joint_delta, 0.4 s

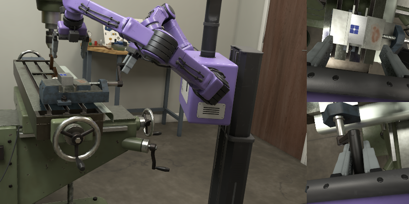R joints 149 32 72 125 90 76 47, 390 -14 1064, 48 19 -86, 36 -93 -1, 23. L joints 128 33 73 65 99 105 -69, 595 154 1140, 15 -40 -91, -93 -36 0, 94. Torso joints 653. Base. Camera 373 1550 1364, -7 -96 -27, -100 5 8

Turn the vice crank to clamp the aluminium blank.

R445544401596365413594497 L500500500499500501499500 B500500500
